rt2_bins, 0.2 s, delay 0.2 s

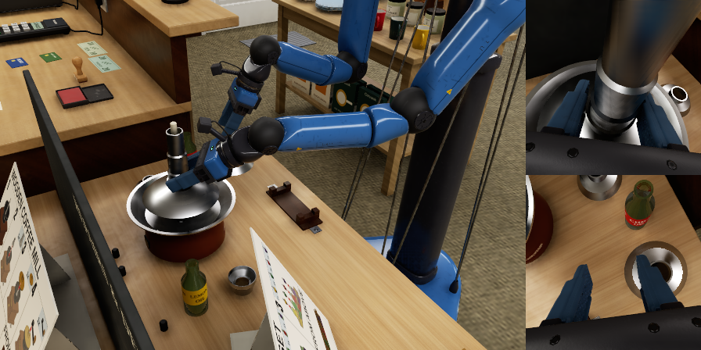R 487 -254 164, 42 -18 -89, -39 -92 0, 53. L 705 -104 177, 67 -55 -50, -64 -77 0, 55. Base. Camera 1050 693 769, -48 -67 -57, -81 58 1

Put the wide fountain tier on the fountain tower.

0 128 128 128 128 128 128 113 128 128 127 128 128 128 133 128 128 128
